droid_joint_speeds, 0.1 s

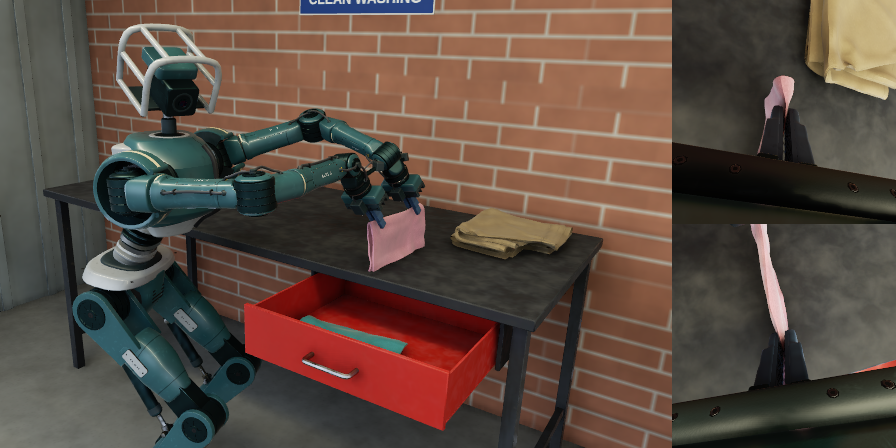R joints 95 7 -88 74 83 -59 3, 570 116 924, 37 46 -81, 89 -44 16, 5. L joints 112 26 -120 69 -101 79 -70, 648 281 925, 38 45 -81, 88 -44 16, 4. Torso joints 271. Base. Camera 798 -1397 1377, -21 93 -29, 97 23 3

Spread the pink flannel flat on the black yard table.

[0.07, -0.02, -0.18, 0.39, -0.39, 0.03, 0.50, 1.00, 0.22, 0.33, -0.24, 0.66, -0.12, -0.25, 0.46, 1.00, -0.003, 0.000, 0.000, 0.00]
